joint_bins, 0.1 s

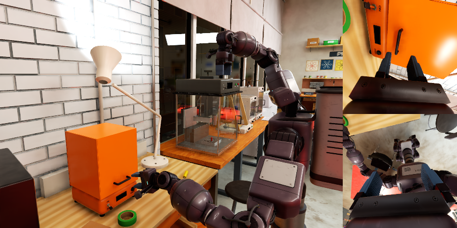R joints 154 37 -99 75 -26 100 -113, 382 74 642, 0 0 -100, 0 -100 0, 94. L joints 1 60 2 107 -151 28 -58, 595 516 168, 97 2 -24, 24 0 97, 40. Torso joints 308. Camera -58 1181 632, 56 -81 -17, -82 -57 0

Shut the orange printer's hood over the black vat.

128 128 128 128 128 128 128 255 122 129 132 132 129 128 129 108 128
